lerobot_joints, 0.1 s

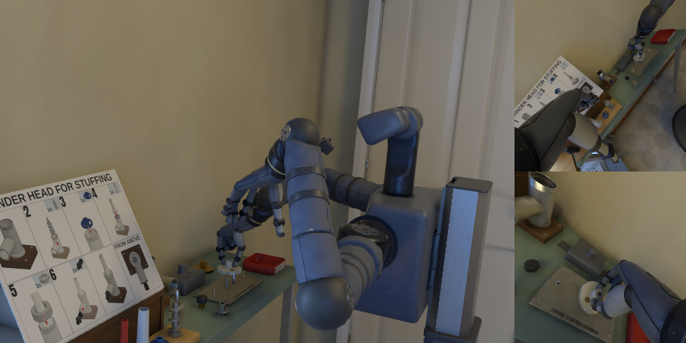R joints 95 24 -91 116 -123 91 -88, 493 -18 86, 0 -1 -100, 100 0 0, 9, tips 15 29 124, 16 61 126, 7 45 64, -10 41 58, -21 41 52. L joints 98 98 -31 128 123 -105 24, 250 351 317, 0 0 -100, -94 34 0, 96, tips 15 12 123, 21 -106 124, 4 -106 125, -13 -107 122, -28 -104 102. Torso joints 619. Base. Camera -261 1520 669, 40 -90 -19, -91 -42 7
{"right_j1.pos": 94.5, "right_j2.pos": 24.4, "right_j3.pos": -90.7, "right_j4.pos": 116.1, "right_j5.pos": -122.8, "right_j6.pos": 90.6, "right_j7.pos": -88.4, "right_grip.pos": 9, "right_thumb_x.pos": 15.4, "right_thumb_y.pos": 29.2, "right_thumb_z.pos": 124.2, "right_index_x.pos": 15.6, "right_index_y.pos": 61.3, "right_index_z.pos": 125.7, "right_middle_x.pos": 6.8, "right_middle_y.pos": 45.0, "right_middle_z.pos": 63.7, "right_ring_x.pos": -9.6, "right_ring_y.pos": 41.0, "right_ring_z.pos": 57.5, "right_little_x.pos": -21.4, "right_little_y.pos": 40.7, "right_little_z.pos": 52.2, "left_j1.pos": 98.4, "left_j2.pos": 97.6, "left_j3.pos": -31.5, "left_j4.pos": 127.6, "left_j5.pos": 123.3, "left_j6.pos": -105.0, "left_j7.pos": 23.7, "left_grip.pos": 100, "left_thumb_x.pos": 15.1, "left_thumb_y.pos": 12.0, "left_thumb_z.pos": 123.1, "left_index_x.pos": 21.1, "left_index_y.pos": -105.7, "left_index_z.pos": 124.2, "left_middle_x.pos": 4.0, "left_middle_y.pos": -106.2, "left_middle_z.pos": 125.3, "left_ring_x.pos": -12.5, "left_ring_y.pos": -106.9, "left_ring_z.pos": 121.5, "left_little_x.pos": -28.1, "left_little_y.pos": -104.4, "left_little_z.pos": 102.2, "t1.pos": 619.2, "forward.pos": 0.0, "left.pos": 0.0, "turn_left.pos": 0.0}

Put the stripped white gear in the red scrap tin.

{"right_j1.pos": 95.3, "right_j2.pos": 32.1, "right_j3.pos": -90.0, "right_j4.pos": 120.8, "right_j5.pos": -121.6, "right_j6.pos": 89.5, "right_j7.pos": -91.3, "right_grip.pos": 0, "right_thumb_x.pos": 16.2, "right_thumb_y.pos": 36.7, "right_thumb_z.pos": 122.9, "right_index_x.pos": 16.7, "right_index_y.pos": 53.4, "right_index_z.pos": 123.5, "right_middle_x.pos": 6.8, "right_middle_y.pos": 45.2, "right_middle_z.pos": 63.2, "right_ring_x.pos": -10.4, "right_ring_y.pos": 41.7, "right_ring_z.pos": 57.0, "right_little_x.pos": -21.0, "right_little_y.pos": 40.4, "right_little_z.pos": 52.5, "left_j1.pos": 98.4, "left_j2.pos": 97.4, "left_j3.pos": -31.3, "left_j4.pos": 127.7, "left_j5.pos": 123.3, "left_j6.pos": -105.1, "left_j7.pos": 23.9, "left_grip.pos": 100, "left_thumb_x.pos": 15.1, "left_thumb_y.pos": 12.0, "left_thumb_z.pos": 123.1, "left_index_x.pos": 21.1, "left_index_y.pos": -105.7, "left_index_z.pos": 124.2, "left_middle_x.pos": 4.0, "left_middle_y.pos": -106.2, "left_middle_z.pos": 125.3, "left_ring_x.pos": -12.5, "left_ring_y.pos": -106.9, "left_ring_z.pos": 121.5, "left_little_x.pos": -28.1, "left_little_y.pos": -104.4, "left_little_z.pos": 102.2, "t1.pos": 619.1, "forward.pos": 0.0, "left.pos": 0.1, "turn_left.pos": 0.0}
